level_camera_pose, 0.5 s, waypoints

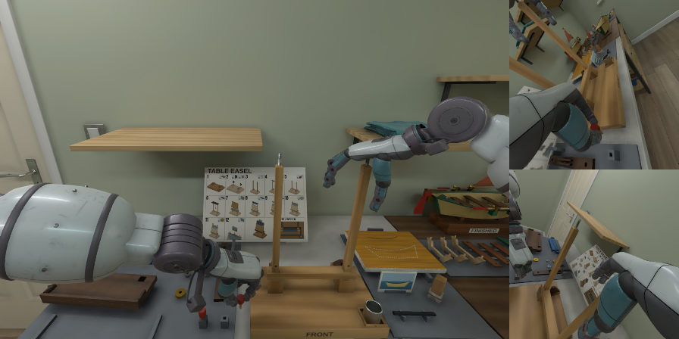R 243 252 533, -16 98 15, -69 -22 69, 100, tips 21 -2 153, 34 118 155, 10 118 155. L -34 487 430, -5 98 20, -89 4 -45, 3, tips 21 -42 153, 24 -74 155, 9 -55 79. Base. Head 0 20. Camera 1393, 0 34 94, 100 0 0
R561563383484598515431478569100t500500500i500500500m500500500 L491622358495598520411504455003t500500500i500500500m500500500 B500500500 E500500

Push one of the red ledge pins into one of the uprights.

R561566383483597516431477568100 L511620358489583554406509466000t502483495i504519493 E499500
